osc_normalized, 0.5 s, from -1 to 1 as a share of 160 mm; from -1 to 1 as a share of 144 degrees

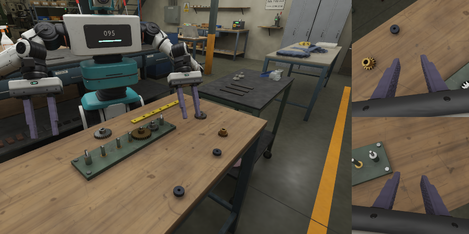R 486 -303 111, 52 -8 -85, -14 -99 0, 44. L 570 180 97, 56 -10 -82, -17 -99 0, 44. Base. Camera 1112 -204 443, -76 44 -48, 49 87 2

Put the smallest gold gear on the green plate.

[0.000, 0.000, 0.000, 0.000, 0.000, 0.000, 0.31, 0.241, 0.590, -0.066, 0.002, 0.002, 0.083, 0.31, 0.000, 0.000, 0.000]
